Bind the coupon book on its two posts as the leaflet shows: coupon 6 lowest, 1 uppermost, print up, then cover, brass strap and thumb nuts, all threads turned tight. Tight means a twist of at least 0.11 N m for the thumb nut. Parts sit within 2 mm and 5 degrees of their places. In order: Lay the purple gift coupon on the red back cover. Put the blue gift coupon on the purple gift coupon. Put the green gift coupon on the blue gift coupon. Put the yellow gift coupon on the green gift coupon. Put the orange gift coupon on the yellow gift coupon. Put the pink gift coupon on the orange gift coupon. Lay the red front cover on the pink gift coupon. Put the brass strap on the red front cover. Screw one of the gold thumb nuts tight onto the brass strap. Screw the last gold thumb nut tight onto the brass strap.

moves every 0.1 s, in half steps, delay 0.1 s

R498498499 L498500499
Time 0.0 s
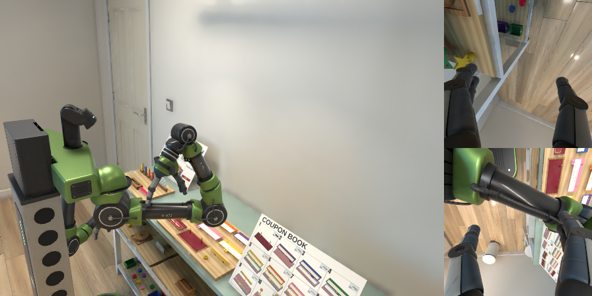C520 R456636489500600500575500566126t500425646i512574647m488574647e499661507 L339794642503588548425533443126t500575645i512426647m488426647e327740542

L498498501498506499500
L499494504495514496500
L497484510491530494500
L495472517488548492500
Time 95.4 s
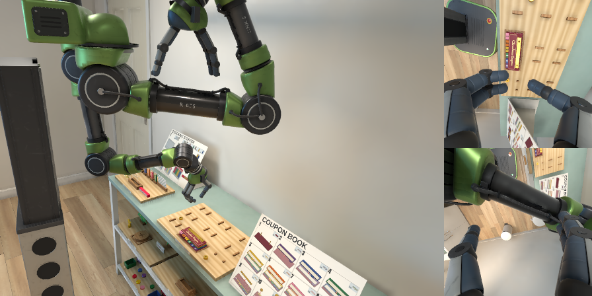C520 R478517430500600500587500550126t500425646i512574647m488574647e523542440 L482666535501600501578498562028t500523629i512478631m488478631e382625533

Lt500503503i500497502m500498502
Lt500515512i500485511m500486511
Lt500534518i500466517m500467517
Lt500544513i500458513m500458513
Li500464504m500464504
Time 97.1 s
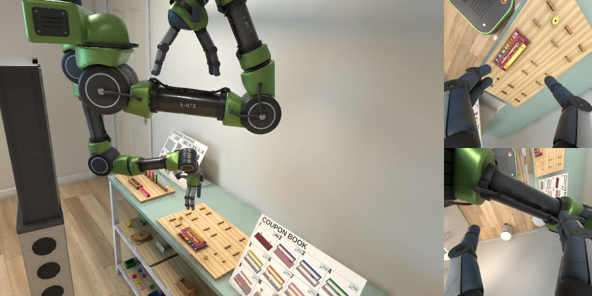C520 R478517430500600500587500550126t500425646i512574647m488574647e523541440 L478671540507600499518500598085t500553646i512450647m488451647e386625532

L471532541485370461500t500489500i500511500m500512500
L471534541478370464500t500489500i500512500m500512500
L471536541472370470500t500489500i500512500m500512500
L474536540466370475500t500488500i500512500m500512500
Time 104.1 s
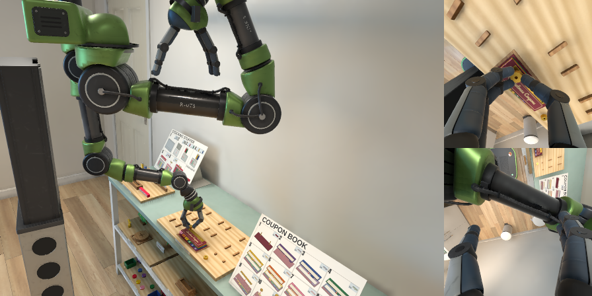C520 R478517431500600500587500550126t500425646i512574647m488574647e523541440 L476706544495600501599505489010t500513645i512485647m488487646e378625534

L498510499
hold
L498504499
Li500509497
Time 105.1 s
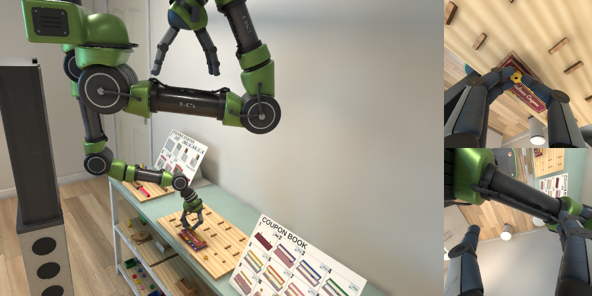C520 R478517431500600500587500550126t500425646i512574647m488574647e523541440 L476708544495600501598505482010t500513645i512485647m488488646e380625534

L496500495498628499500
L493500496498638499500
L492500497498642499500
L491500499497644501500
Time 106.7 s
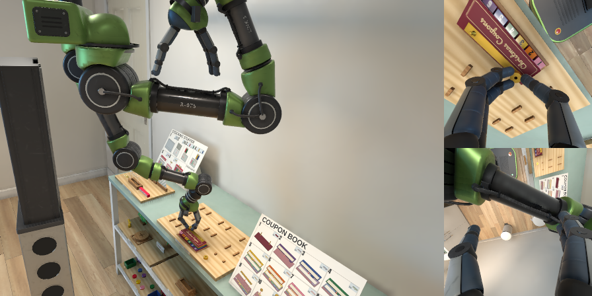C520 R478517430500600500587500550126t500425646i512574647m488574647e523541440 L474708544505600497404506527009t500513645i512485647m488487646e407619536

L501500506503644499500
L502500504504644498500
L503500502504646498500
L503500502504646498500
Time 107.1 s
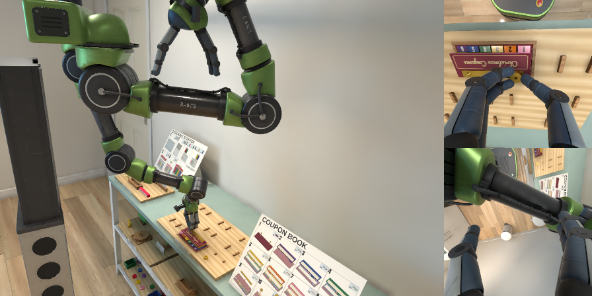C520 R478517430500600500587500550126t500425646i512574647m488574647e523541440 L475708545502600494446506584009t500513645i512485646m488487646e400622533

L504500501502646497500
L504498501502644497500
L503498499502642497500
L501500498501636496500
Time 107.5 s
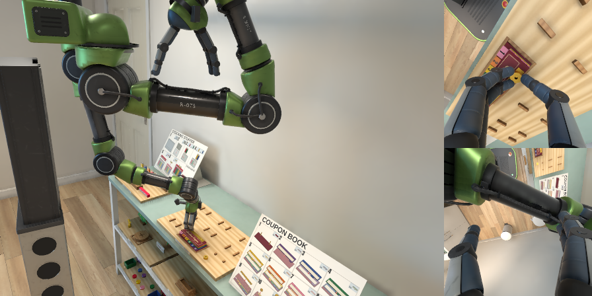C520 R478517430500600500587500550126t500425646i512574647m488574647e523541440 L476708545496600494536507593009t500513645i512486646m488487646e389624533

L501500498502622494500
L499500497502602494500
L498500499502568494500
L498500499501536496500
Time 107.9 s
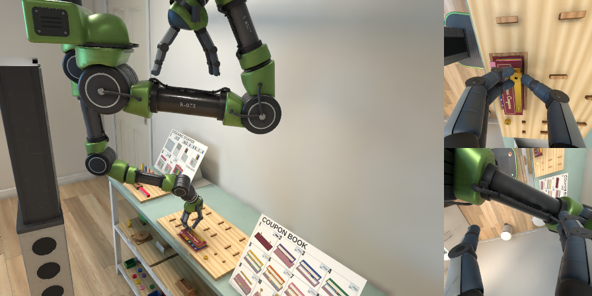C520 R478517430500600500587500550126t500425646i512574647m488574647e523541440 L476708544494600498589507545009t500513645i512486646m488488646e381625534

hold
hold
hold
hold
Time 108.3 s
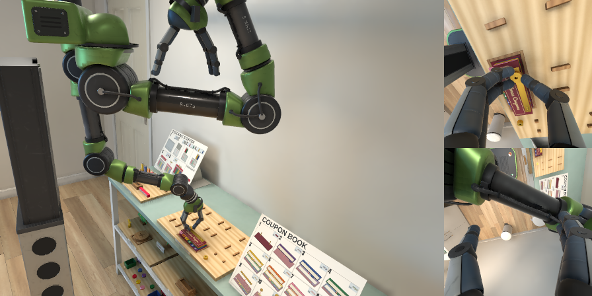C520 R478517430500600500587500550126t500425646i512574647m488574647e523541440 L476708544495600499595505531009t500513645i512486646m488488646e379625534

L497498501t500495498i500506497m500503499
L497496501498496499500t500499500i500501500m500501500
L498494503500472500500t500501500i500499500m500499500
L497494508500442500500t500502500i500497500m500497500
L497496508500408500500t500503500i500496500m500496500
L496496507500382500500t500506500i500494500m500494500
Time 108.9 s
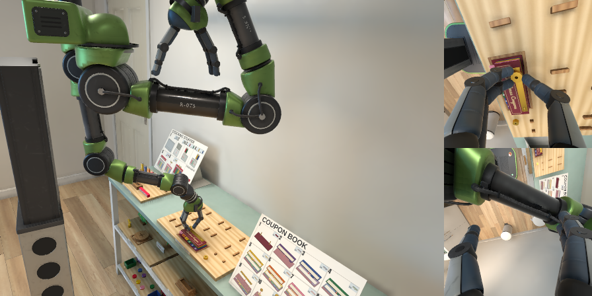C520 R478517430500600500587500550126t500425646i512574647m488574647e523541440 L476708544495600498590506543013t500515646i512484647m488486646e380625534

L495496504501368498500t500506500i500496500m500494500
L495498504503362499500m500496501
L493498503503360499500
L494498501502360501500
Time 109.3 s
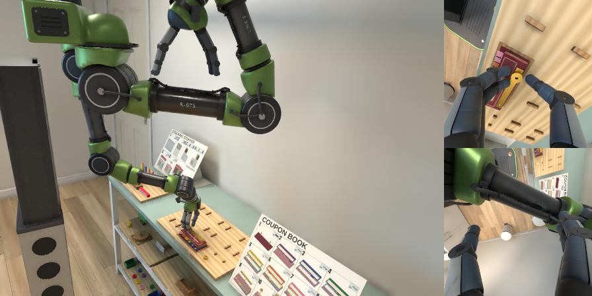C520 R478517430500600500587500550126t500425646i512574647m488574647e523541440 L475708545498600494540506592025t500521646i512479646m488480646e386625533

L493498500502360501500
L492498497501360503500
L492498497501360503500
L493496496499360502500
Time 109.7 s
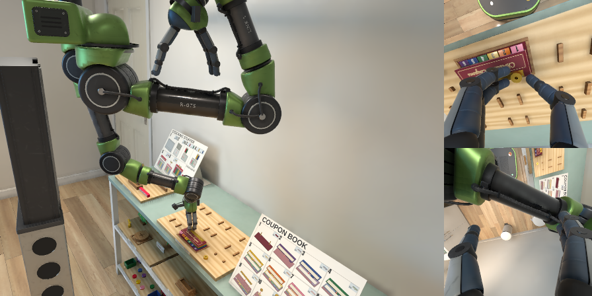C520 R478517430500600500587500550126t500425646i512574647m488574647e523541440 L474708545503600495460506592026t500522646i512479646m488479647e398623533

L495496497499360502500
L495498497498360503500
L496498495498362503500
L496498495497362501500
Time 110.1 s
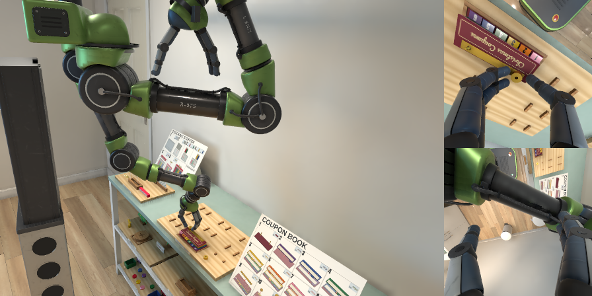C520 R478517430500600500587500550126t500425646i512574647m488574647e523541440 L474707544506600498410506543026t500522646i512479646m488479647e406620535

L496498495497362501500
L498498496497360501500
L499496497497360501500
L499498497497360501500
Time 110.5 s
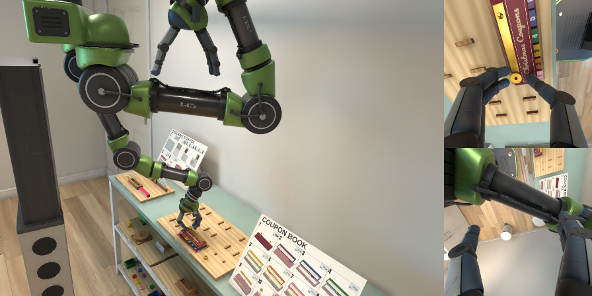C520 R478517431500600500587500550126t500425646i512574647m488574647e523541440 L474707543505600503411506455026t500522646i512479646m488479647e407620538

L501498498497360501500
L501498498497362501500
L502498501498374499500
L500500500498392499500
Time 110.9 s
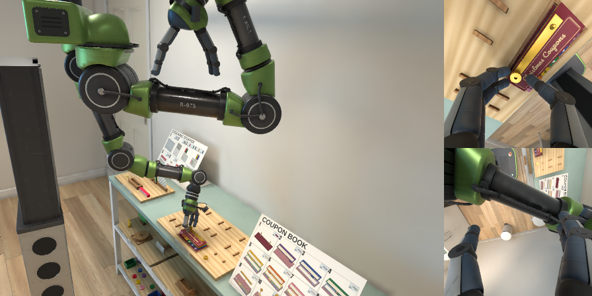C520 R478517430500600500587500550126t500425646i512574647m488574647e523541440 L475707543501600505471505404026t500522646i512479646m488479647e399622539

L499500502498428499500
hold
hold
hold
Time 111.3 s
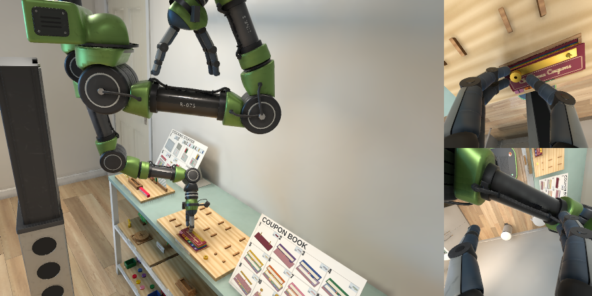C520 R477517430500600500587500550126t500425646i512574647m488574647e523541440 L475707543499600504519504402026t500522646i512479646m488479647e393624538

hold
hold
Lt500495500i500505500m500506500
hold
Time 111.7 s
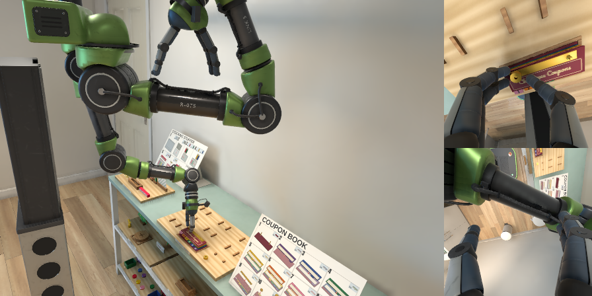C520 R478517431500600500587500550126t500425646i512574647m488574647e523541440 L475707543499600504521504402026t500522646i512479646m488479647e392624538

Lt500494500m500506500
Lt500494500i500505500m500506500
Lt500494500i500505500m500501500
Lt500495500i500505500m500500499
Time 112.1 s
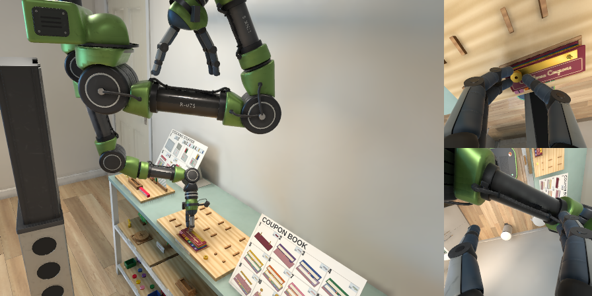C520 R478517431500600500587500550126t500425646i512574647m488574647e523541440 L475707543499600504520504402013t500515646i512485647m488485647e392624538

Lt500495498i500503499m500506498
Lt500486493i500510496m500514495
Lt500485492i500512495m500515495
Li500512495
Lt500486494i500513495m500513495
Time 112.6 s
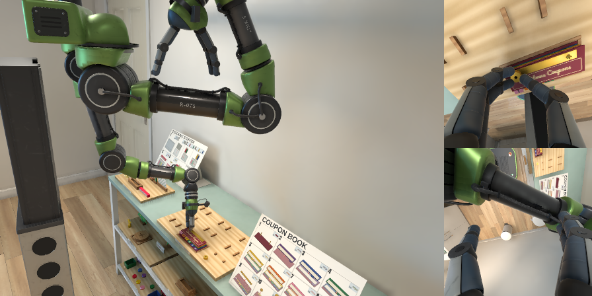C520 R478517430500600500587500550126t500425646i512574647m488574647e523541440 L475707543499600504520504402006t500510644i512486646m488488646e392624538

Lt500494498i500507497m500509496
Lt500493497i500508497m500510496
Lt500492497m500511496
L496504502502516501500t500491496i500509496
L494506501502548501500i500510496m500512495
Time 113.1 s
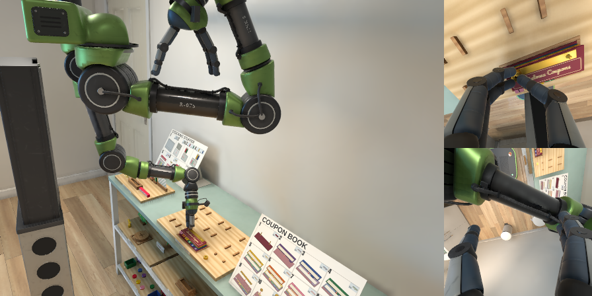C520 R478517430500600500587500550126t500425646i512574647m488574647e523541440 L475707543499600504520504402001t500507642i512488646m488489646e392624538

L493506500503582499500t500490496
L493506500500612500500t500489495i500511495m500513494
L492506502500630500500
L492506502499638502500
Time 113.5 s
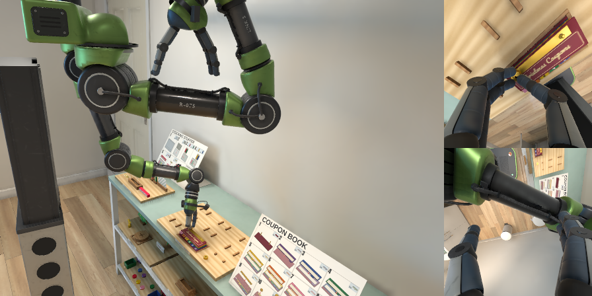C520 R477517430500600500587500550126t500425646i512574647m488574647e523541440 L475707543502600505473506404001t500507642i512488646m488489646e397622539

L493506503499642502500
L492506505499642502500
L494506506502642501500
L494506506502642501500
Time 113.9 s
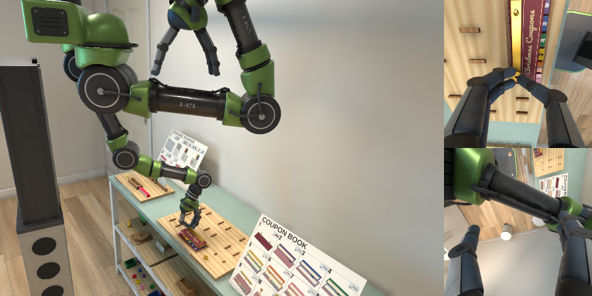C520 R478517430500600500587500550126t500425646i512574647m488574647e523541440 L474707544505600502412506454001t500507642i512488646m488489646e406620539

L496506507502642501500
L496506507502642501500
L497506505502642501500
L498506506502642501500
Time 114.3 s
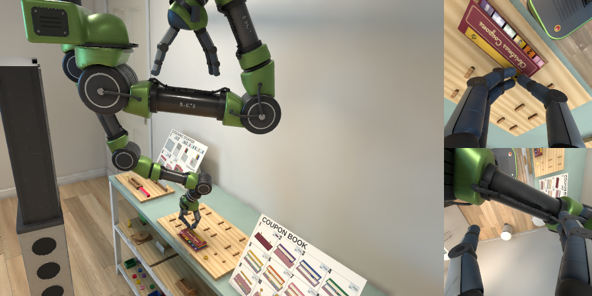C520 R478517430500600500587500550126t500425646i512574647m488574647e523541440 L474707544505600498406506533001t500507642i512488646m488489646e407619536

L499506504502642501500
L499506504502644501500
L501506503500644500500
L501506503501644498500
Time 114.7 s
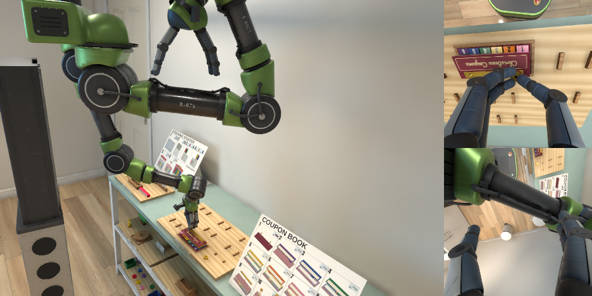C520 R477517430500600500587500550126t500425646i512574647m488574647e523541440 L475707545502600495460506591001t500507642i512488646m488489646e400622533

L501506503501642498500
L502506501501642498500
L502506501501642498500
L501506498501640498500
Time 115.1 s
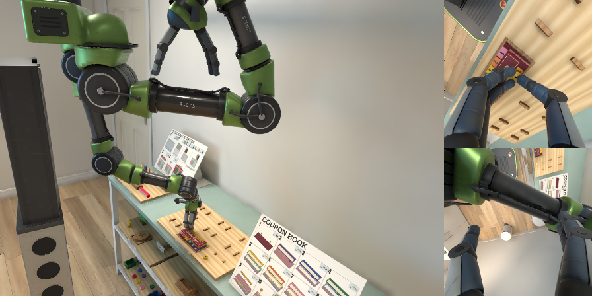C520 R477517430500600500587500550126t500425646i512574647m488574647e523541440 L475707545498600494530506595001t500507642i512488646m488489646e389624533

L498506499501628498500
L497508498501610496500
L496508499501580496500
L496508499499546497500
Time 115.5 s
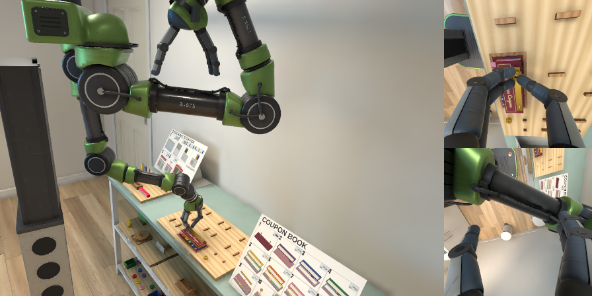C520 R478517430500600500587500550126t500425646i512574647m488574647e523541440 L476707544495600498590506543001t500507642i512488646m488489646e381625534

hold
hold
hold
hold
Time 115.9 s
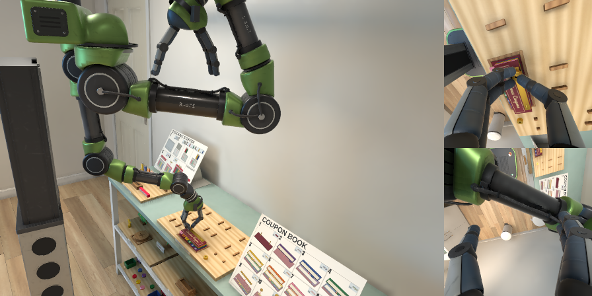C520 R477517430500600500587500550126t500425646i512574647m488574647e523541440 L476707544496600498595505531001t500507642i512488646m488489646e379625534

L494502501t500489495m500514494
L494498501t500495497i500507497m500508496
L494496501t500506502i500498500m500498499
L496496502502496501500t500514503i500492501m500491500
L498496503500470500500t500516503i500490501m500489500
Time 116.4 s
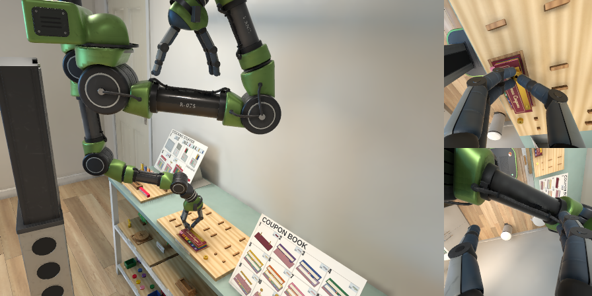C520 R478517430500600500587500550126t500425646i512574647m488574647e523541440 L476707544496600498595505531002t500507642i512488646m488489646e379626534

L499496504500440500500t500514502m500491501
L498496503500406500500t500505501m500496501
L498498503500382500500
L495498504502366501500t500499500
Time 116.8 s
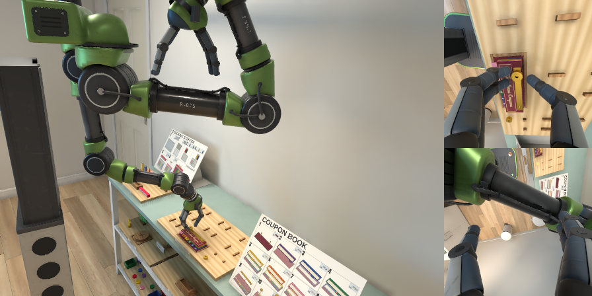C520 R477517430500600500587500550126t500425646i512574647m488574647e523541440 L475706545495600497587506550027t500523645i512480646m488479646e380625534

L495498504503360499500t500499500
L493498503503360499500
L494500501503360499500
L493500500502358501500
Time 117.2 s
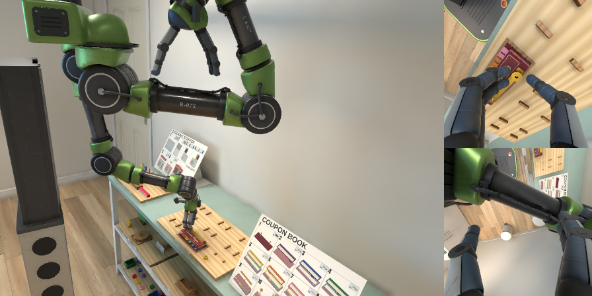C520 R478517430500600500587500550126t500425646i512574647m488574647e523541440 L475706545499600494519506598027t500523646i512479646m488478647e389624533

L494500498501358503500
L492500497499358502500
L492500497499360502500
L493498496498360503500
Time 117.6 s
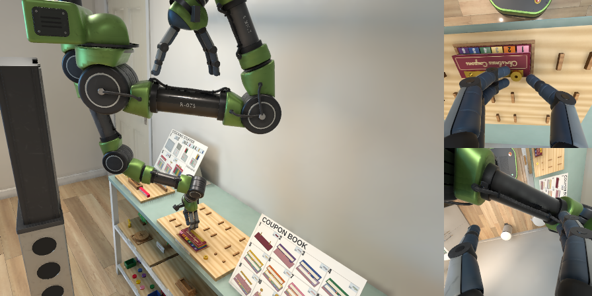C520 R478517430500600500587500550126t500425646i512574647m488574647e523541440 L474707545504600496441506580027t500522646i512479646m488478647e400622533

L495498497498360503500
L496498495498360503500
L498500496499360502500
L498500496497358501500
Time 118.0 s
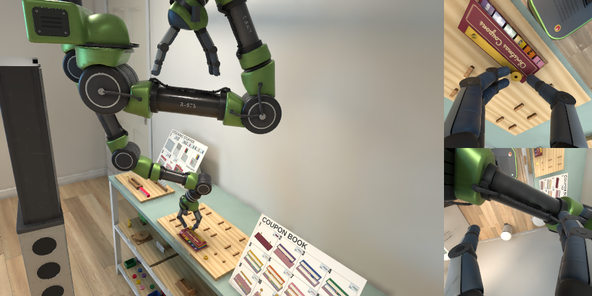C520 R478517430500600500587500550126t500425646i512574647m488574647e523541440 L474707544506600500401506512027t500522646i512479646m488478647e407619536

L498500496497358501500
L499498497497358501500
L499500497497360501500
L501498498498360499500
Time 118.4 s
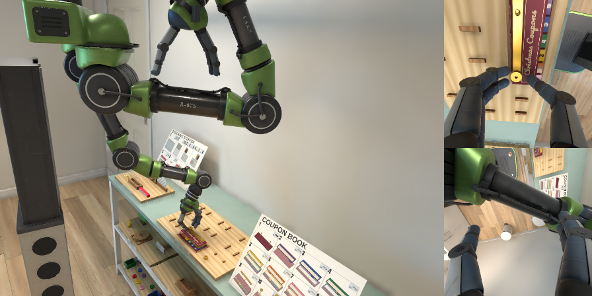C520 R478517430500600500587500550126t500425646i512574647m488574647e523541440 L474707543504600504424505435027t500522646i512479646m488478647e405620539

L501500498500360500500
L503500499500358500500
L502500501498358499500
L502498501499360497500
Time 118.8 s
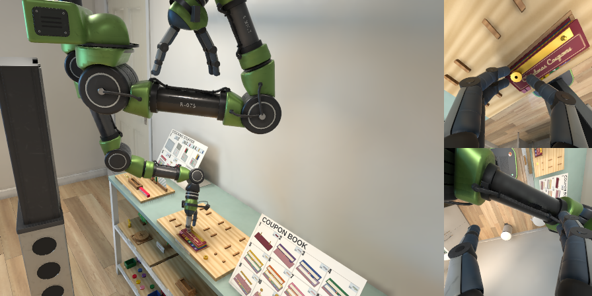C520 R478517430500600500587500550126t500425646i512574647m488574647e523541440 L475707543499600506496506400027t500522646i512479646m488478647e396623539

L502498501499360497500
L502500504499360497500
L501500506501362498500
L499500504502376497500
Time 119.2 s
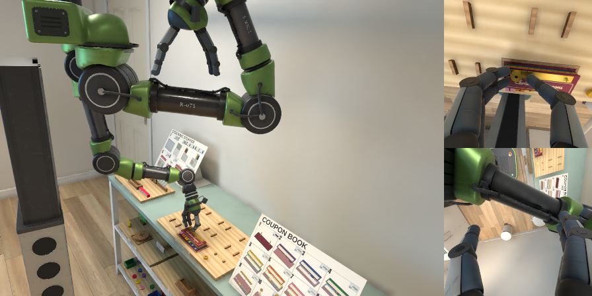C520 R478517430500600500587500550126t500425646i512574647m488574647e523541440 L476707543495600503570506429027t500522646i512479646m488478647e385625536

L499500504502396497500
L499500502502434494500
L499500502501466496500
hold
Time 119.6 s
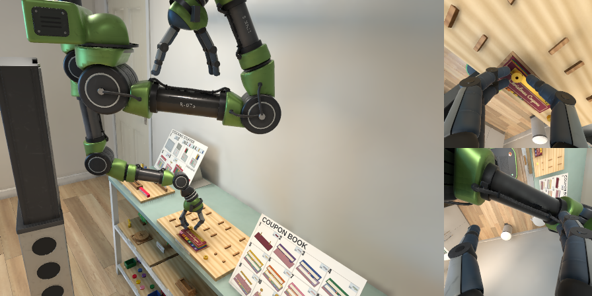C520 R478517430500600500587500550126t500425646i512574647m488574647e523541440 L476708544494600500599506484027t500522646i512479646m488478647e380625534

hold
hold
hold
Lt500495500i500505500m500506500
hold
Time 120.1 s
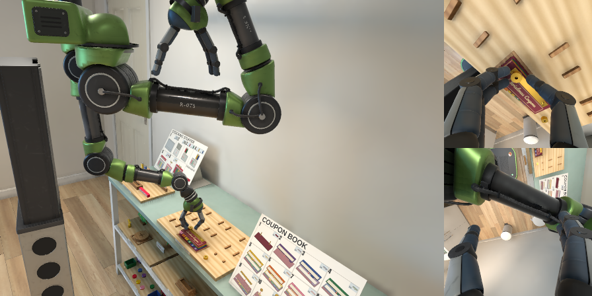C520 R478517431500600500587500550126t500425646i512574647m488574647e523541440 L476708544495600500599505489027t500522646i512479646m488478647e379625534

Lt500495500m500506500
Lt500495500i500505500m500506500
Lt500495500i500505500m500506499
L497498501t500495500i500505500m500501499
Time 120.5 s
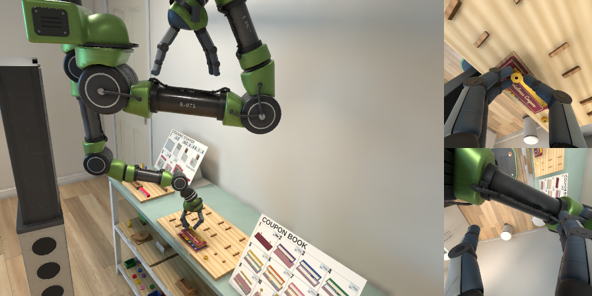C520 R478517430500600500587500550126t500425646i512574647m488574647e523541440 L476708544495600500599505489015t500517646i512484646m488484647e379625534

Lt500500499i500505500
Lt500490495i500507497m500510496
Lt500482491i500512494m500516494
Lt500485493i500510495m500513495
Lt500483493i500512495m500513495
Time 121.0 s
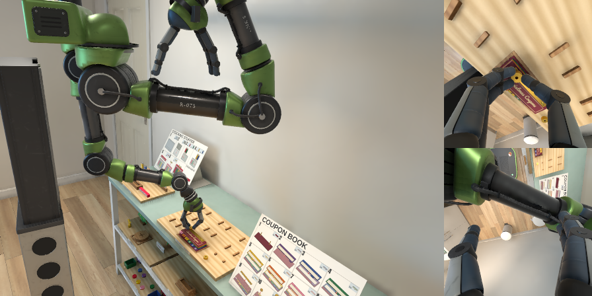C520 R478517430500600500587500550126t500425646i512574647m488574647e523541440 L476707544495600500599505489008t500513644i512488646m488488646e379625534

Lt500491497i500509497m500511496
Lt500491497
Lt500490496i500510496m500512495
L496504499500514500500t500490495
L498506499502538501500t500489494i500511495m500513494
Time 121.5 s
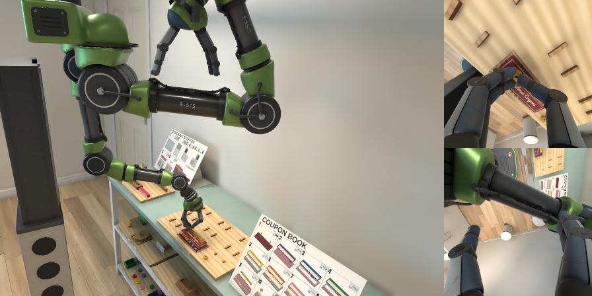C520 R478517430500600500587500550126t500425646i512574647m488574647e523541440 L476707544496600500599504489001t500507643i512489646m488489646e379625534

L497506498501570503500t500488494i500512495
L498506496501600503500m500514494
L495506497499622502500
L493506496498634499500
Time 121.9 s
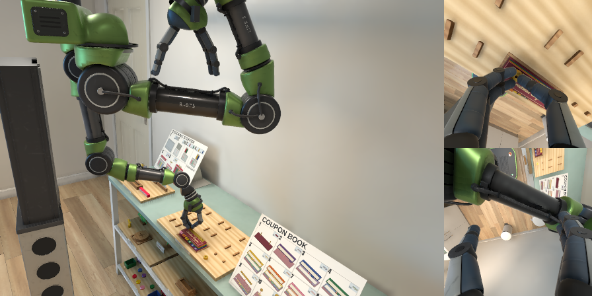C520 R477517430500600500587500550126t500425646i512574647m488574647e523541440 L476707544495600503590506458001t500507642i512489646m488489646e381625535

L492506497498642499500
L491506496498644499500
L491506499497644501500
L491506499497644501500
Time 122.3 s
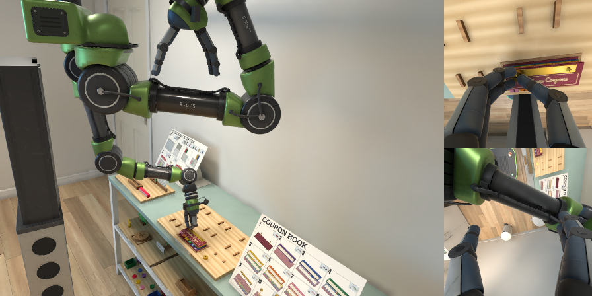C520 R478517430500600500587500550126t500425646i512574647m488574647e523542440 L476707543498600506543506410001t500507642i512489646m488489646e390624537

L490506501498646503500
L490506501499646502500
L492506502499644502500
L491506503501644503500
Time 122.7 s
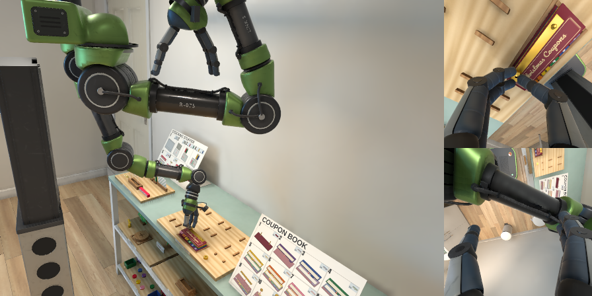C520 R477517430500600500587500550126t500425646i512574647m488574647e523541440 L475707543504600505453506412001t500507642i512489646m488489646e401621539

L491506503501644503500
L492506505501644503500
L494506506501644503500
L494506506501644503500
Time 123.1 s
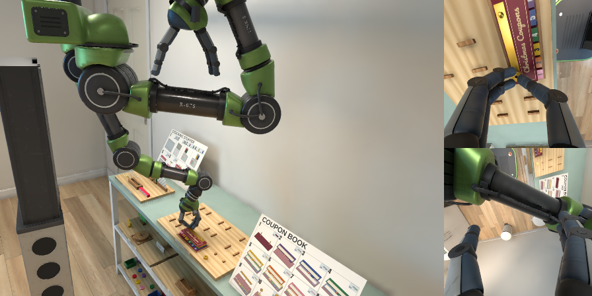C520 R478517430500600500587500550126t500425646i512574647m488574647e523541440 L474707544506600501403506476001t500507642i512489646m488489646e408619538

L495506504502646501500
L497506505502646501500
L497506505502646501500
L498506503502646501500
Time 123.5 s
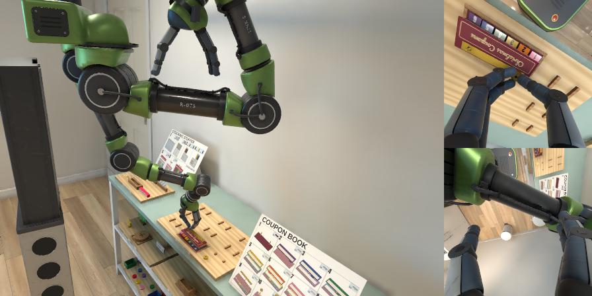C520 R478517430500600500587500550126t500425646i512574647m488574647e523541440 L474707545505600496417506555001t500507642i512489646m488489646e405620535

L498506503503644499500
L499506502503644499500
L501506503503646499500
L502506501503646499500
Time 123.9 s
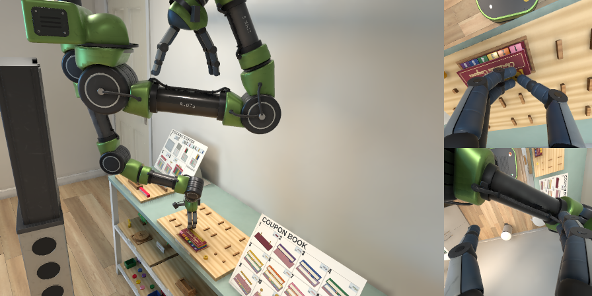C520 R478517430500600500587500550126t500425646i512574647m488574647e523541440 L475707545501600494485506599001t500507642i512489646m488489646e395623533

L500506500501644498500
L500506500501640498500
L498508499501630498500
L497508498501612498500
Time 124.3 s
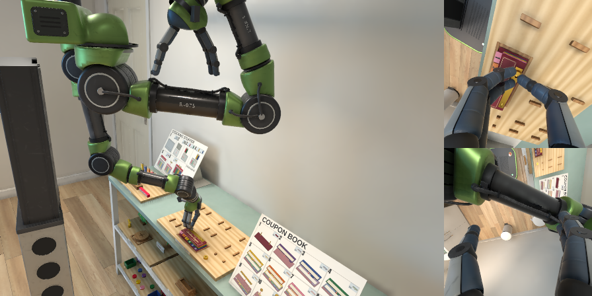C520 R477517430500600500587500550126t500425646i512574647m488574647e523541440 L476707545496600495563506578001t500507642i512489646m488489646e384625534

L497508498501586496500
L496508499499552497500
hold
hold
